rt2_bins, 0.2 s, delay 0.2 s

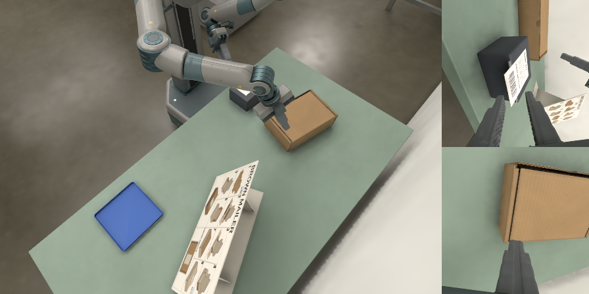R 816 -308 153, 34 24 -91, 26 90 34, 0. L 440 -189 101, 82 -42 -39, 42 -2 91, 34. Base. Camera 1021 -838 1000, -34 32 -88, 75 66 -5

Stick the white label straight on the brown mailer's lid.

0 128 128 128 128 128 128 255 131 127 127 128 128 128 188 128 128 128
